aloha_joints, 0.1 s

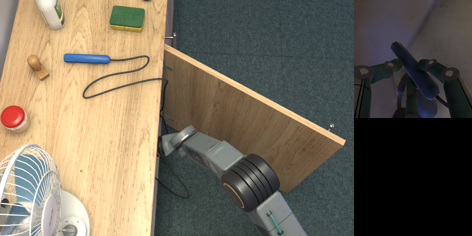R joints 4 52 91 90 58 24, 762 134 531, 60 69 -40, -26 -30 -92, 28, tips 0 -27 147, 18 7 150, -18 7 150. Torso joints 85. Camera 341 237 1779, 28 -25 -93, -67 -74 0
[0.073, 0.916, 1.582, 1.570, 1.009, 0.416, 0.20, 0.000, -0.027, 0.147, 0.018, 0.007, 0.150, -0.018, 0.007, 0.150, 0.085]

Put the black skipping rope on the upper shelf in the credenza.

[0.020, 1.084, 1.334, 1.544, 1.039, 0.475, 0.09, 0.000, -0.028, 0.147, 0.006, 0.005, 0.146, -0.007, 0.006, 0.146, 0.085]
